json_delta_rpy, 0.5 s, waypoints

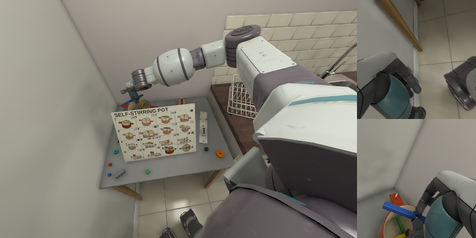R 768 -168 982, 11 10 -99, 99 -3 10, 5, tips 24 39 133, 27 73 136, 9 56 78. L 79 221 561, -45 -1 -89, -89 0 45, 30, tips 21 -33 153, 30 -83 154, 6 -83 155. Base. Head -36 51. Camera 103 -45 1533, 51 -37 -78, -59 -81 0

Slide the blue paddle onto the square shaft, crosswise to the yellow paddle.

{"right": {"position": {"x": 16.1, "y": -17.7, "z": 6.5}, "rotation": {"roll": -0.4, "pitch": 0.3, "yaw": -21.3}, "grip": 0.00, "thumb": {"thumb_x": 2.0, "thumb_y": 7.0, "thumb_z": -2.0}, "index": {"index_x": 1.2, "index_y": -6.9, "index_z": -2.8}, "middle": {"middle_x": 0.0, "middle_y": 0.0, "middle_z": -0.1}}, "left": {"position": {"x": -0.8, "y": 0.1, "z": -0.3}, "thumb": {"thumb_x": 0.0, "thumb_y": 0.2, "thumb_z": 0.0}, "index": {"index_x": 0.0, "index_y": -0.7, "index_z": 0.2}, "middle": {"middle_x": 0.0, "middle_y": 0.2, "middle_z": 0.4}}, "base": {"forward": -0.1, "left": 0.0, "turn_left": 0.0}}
